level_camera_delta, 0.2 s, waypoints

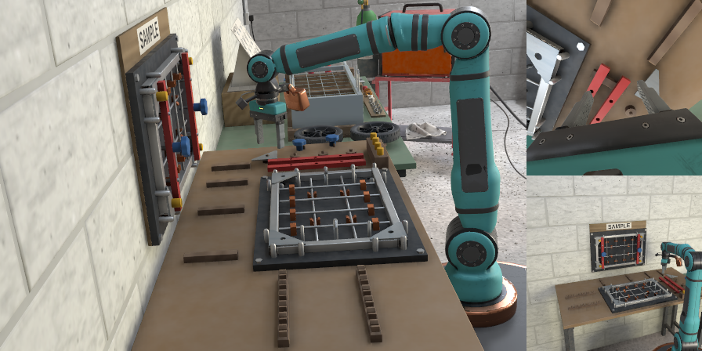R -25 567 1838, 0 100 0, -68 0 73, 77. Camera 663, -3 34 94, 100 8 0

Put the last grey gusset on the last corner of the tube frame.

R492505568501500500500
